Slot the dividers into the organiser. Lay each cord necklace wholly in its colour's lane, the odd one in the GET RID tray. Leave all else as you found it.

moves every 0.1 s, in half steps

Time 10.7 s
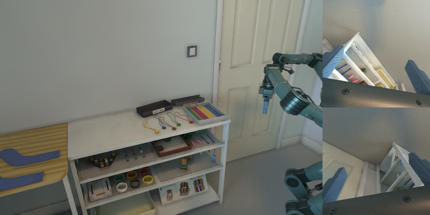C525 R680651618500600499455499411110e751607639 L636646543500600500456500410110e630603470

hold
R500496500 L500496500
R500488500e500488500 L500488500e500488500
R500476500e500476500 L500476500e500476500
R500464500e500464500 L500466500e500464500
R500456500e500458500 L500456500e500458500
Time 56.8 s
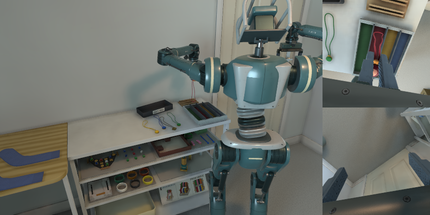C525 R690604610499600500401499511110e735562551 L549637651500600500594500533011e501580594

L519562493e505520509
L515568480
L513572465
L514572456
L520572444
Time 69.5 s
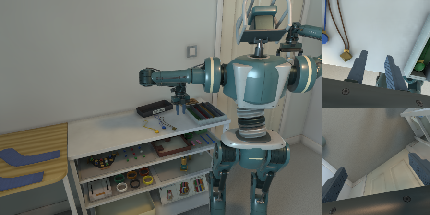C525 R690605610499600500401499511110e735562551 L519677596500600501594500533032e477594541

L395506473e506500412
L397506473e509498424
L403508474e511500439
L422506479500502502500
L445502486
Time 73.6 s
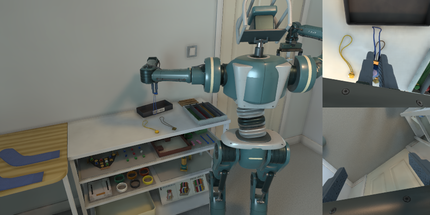C525 R690604610499600500401499511110e735562551 L480648627501600500594500534011e478593553

L537440536
L554450532
L573462528
L589472529e515484540
L601484530e518478547
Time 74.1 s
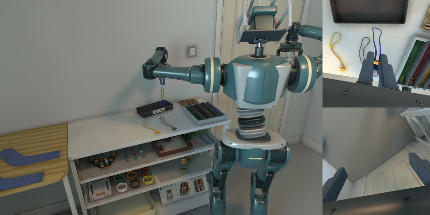C525 R690604610499600500401499511110e735562551 L493636635500600500594500533011e481590563

L606490533e523480556
L610492534
L610492534500500498500
L609494531
L609494531
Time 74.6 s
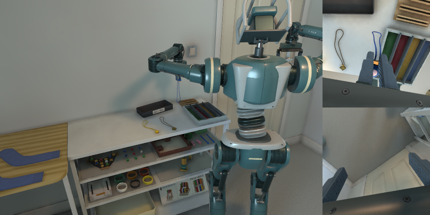C525 R690604610499600500401499511110e735562551 L524633644500600500594500533011e488585579

L610492534
L608492535
L608492533
L608494533
L605498531e571484558
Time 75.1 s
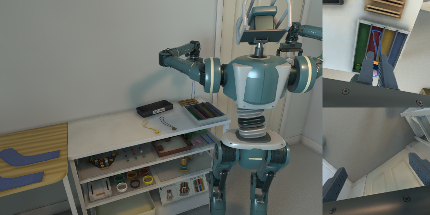C525 R690604610499600500401499511110e735562551 L553631653500600500594500533011e504582597

L595504529
L579514525
L568526522
L552536515
L539548508
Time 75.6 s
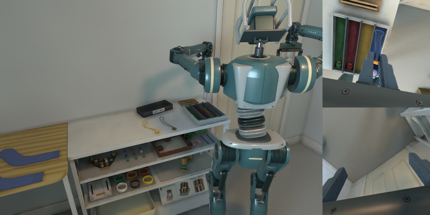C525 R690605610499600500401499511110e735562551 L573636659500600500594500533011e519582607

L527560496
L516570484
L514574472
L514574460
L518574446
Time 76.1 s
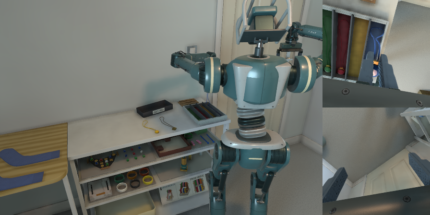C525 R690604610499600500401499511110e735562551 L578654654500600501594500533011e520590608

L521574434498500500500
L527574425
L527572419e496524497
L528572417
L527568421
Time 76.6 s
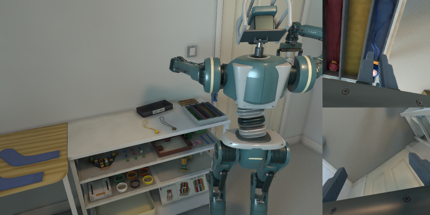C525 R690604610499600500401499511110e735562551 L585673635499600500594501533011e519597608

L526568429
L523564439
L517556452
L513546463
L508536475
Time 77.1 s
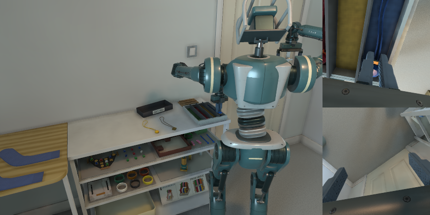C525 R690604610499600500401499511110e735562551 L590689620499600500594501533011e522606608

L506528485
L503518492500500498500
L500510498
hold
hold
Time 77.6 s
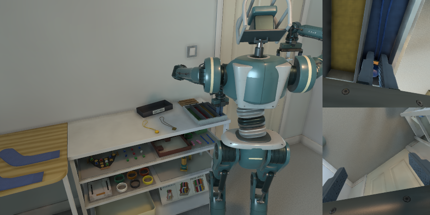C525 R690604610499600500401499511110e735562551 L591693618500600500594500533011e522609608

hold
L500500500500500500510
L500500500500500500504
hold
hold
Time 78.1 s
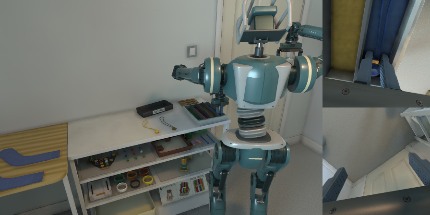C525 R690604610499600500401499511110e735562551 L591693618500600500594500533015e522609608

hold
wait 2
L500476500
L498448500e490464503
L486422496e476452497
L471414488500500500517
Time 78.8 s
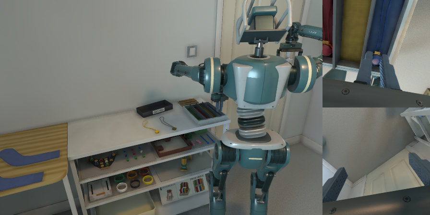C525 R690605610499600499401499511110e735562551 L589681618500600501594500533015e520603608

L439440475
L412474463
L397498457
L397502457498502502500
L395504457
